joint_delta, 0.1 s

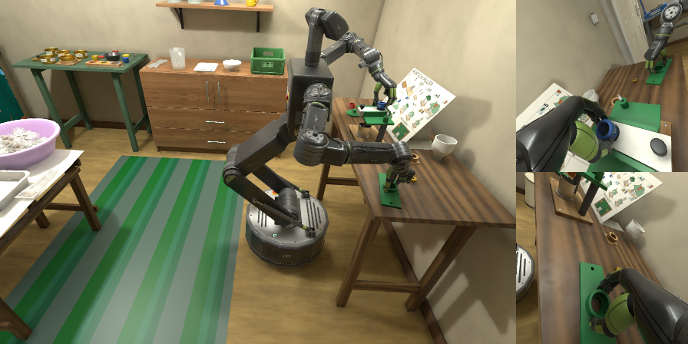R joints 99 105 -106 117 108 -54 -41, 328 -401 823, 0 0 -100, 71 71 0, 45, tips 15 15 125, 24 75 126, 6 75 125, -10 43 56, -22 42 51. L joints 113 44 -95 130 80 -50 53, 373 10 985, 3 -20 -98, -69 70 -17, 30, tips 16 -24 124, 24 -70 125, 6 -67 125, -10 -43 56, -22 -42 51. Torso joints 307. Base. Camera -157 -1244 1476, -2 80 -60, 100 5 3

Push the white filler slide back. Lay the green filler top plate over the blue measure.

R498500495500499505497485t501518497i499491499m500493498r500500501l500500500 L493501498504487504510485t501485496i499509498m500506499r500500500l500500500 B500500500
